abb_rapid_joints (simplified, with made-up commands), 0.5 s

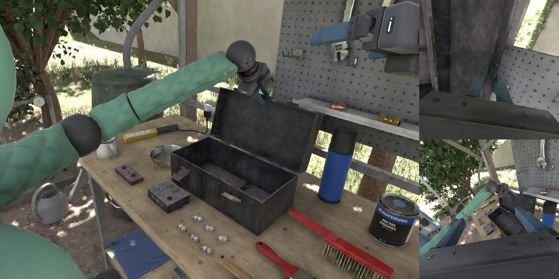R joints 29 68 49 140 -81 88 39, 393 -451 553, 89 39 -23, 35 -92 -18, 110. L joints 86 -9 -62 68 -127 76 -61, 882 -411 322, 51 -46 -72, 53 -49 69, 26. Torso joints 654. Camera -60 -255 602, 90 3 -43, 4 -100 2
T_ROB_R: MoveAbsJ [28.8,68.3,48.9,139.6,-81.0,88.2,39.0], v10, fine, tool0;
T_ROB_R: g_MoveTo 110.0;
T_ROB_L: MoveAbsJ [86.0,-9.4,-62.4,68.1,-127.0,75.7,-61.3], v10, fine, tool0;
T_ROB_L: g_MoveTo 25.9;
Set_torso [654.1];

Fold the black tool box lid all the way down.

T_ROB_R: MoveAbsJ [28.7,68.2,48.9,139.9,-81.1,88.3,38.9], v10, fine, tool0;
T_ROB_L: MoveAbsJ [83.4,-4.6,-62.3,79.4,-130.7,76.4,-56.0], v100, fine, tool0;
Set_torso [655.9];
